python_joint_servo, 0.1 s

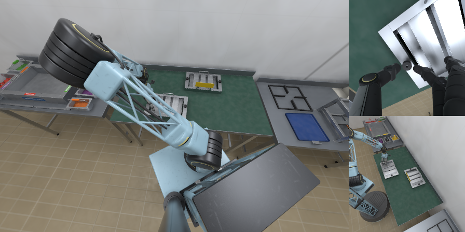R joints -48 46 -49 115 52 44 125, 641 102 76, 0 1 -100, -93 -37 0, 32, tips 0 -28 176, 30 101 174, 0 27 178, -30 100 173. Torso joints 551. Base. Camera 1 174 836, 46 -23 -86, -44 -90 0
arm.servo_j([-0.832, 0.807, -0.858, 2.005, 0.910, 0.775, 2.179])
arm.gripper.move(0.032)
arm.move_thumb(0.000, -0.028, 0.176)
arm.move_index(0.030, 0.101, 0.174)
arm.move_middle(0.000, 0.027, 0.178)
arm.move_ring(-0.030, 0.100, 0.173)
torso.move(0.551)
base.move(0.000, 0.000, 0.000)

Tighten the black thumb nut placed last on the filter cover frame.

arm.servo_j([-0.769, 0.758, -0.766, 2.003, 0.811, 0.724, 1.835])
arm.gripper.move(0.037)
arm.move_thumb(0.000, -0.031, 0.176)
arm.move_index(0.030, 0.117, 0.163)
arm.move_middle(0.000, 0.029, 0.178)
arm.move_ring(-0.030, 0.118, 0.162)
